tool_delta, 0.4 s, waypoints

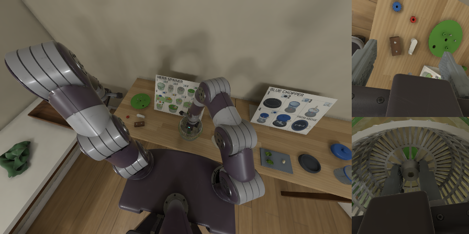R 108 789 367, 0 100 -1, -44 -1 -90, 27. L -387 553 408, -19 94 27, 11 -25 96, 94. Base. Camera 871, 0 86 51, 100 0 0

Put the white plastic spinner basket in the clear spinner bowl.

R501501525501499500473 L500499499
